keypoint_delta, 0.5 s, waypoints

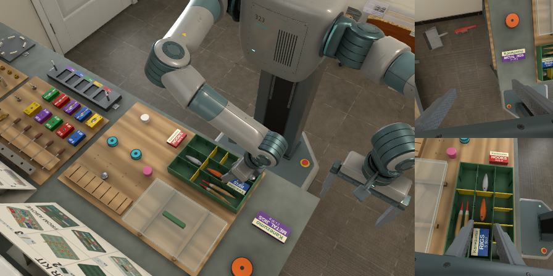R 60 979 554, -33 91 26, 61 0 79, 47. L 334 795 354, 0 100 0, -82 0 57, 128. Base. Camera 1053, -1 82 57, 100 1 0

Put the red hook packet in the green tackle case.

R393480599535516529601516454 L499500501501500499501499499 B500500500
